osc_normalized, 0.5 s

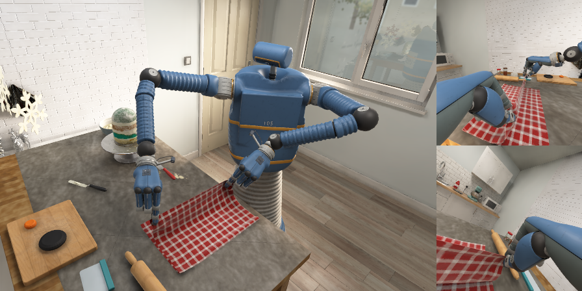R 848 -515 129, 49 12 -86, 83 22 50, 0, tips 26 62 199, 30 86 201, 11 72 101, -19 69 90. L 575 -214 122, 9 -60 -79, -95 20 -26, 0, tips 27 -61 199, 32 -85 201, 11 -72 101, -19 -69 90. Camera 1649 -243 960, -86 -3 -50, -6 100 5

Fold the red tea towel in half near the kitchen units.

[-0.268, -0.271, -0.365, 0.000, 0.000, 0.000, 1.00, 0.000, 0.000, 0.000, 0.000, 0.000, 0.000, 0.000, 0.000, 0.000, 0.000, 0.000, 0.000, -0.258, -0.258, -0.350, 0.000, 0.000, 0.000, 1.00, 0.000, 0.000, 0.000, 0.000, 0.000, 0.000, 0.000, 0.000, 0.000, 0.000, 0.000, 0.000]
